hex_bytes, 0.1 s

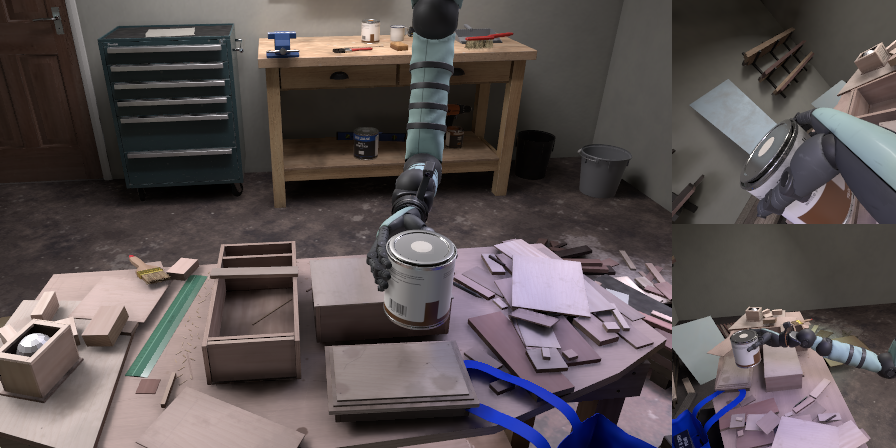R 132 461 748, 41 16 -90, -91 0 -42, 96, tips 15 -4 125, 27 111 120, 5 111 122, -17 111 120, -40 103 102. Base. Camera 662, 0 47 88, 100 1 0

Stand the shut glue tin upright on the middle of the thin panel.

7F17F27047DB7FB8041E28008008008008008008008008008007E680F800800800800800800
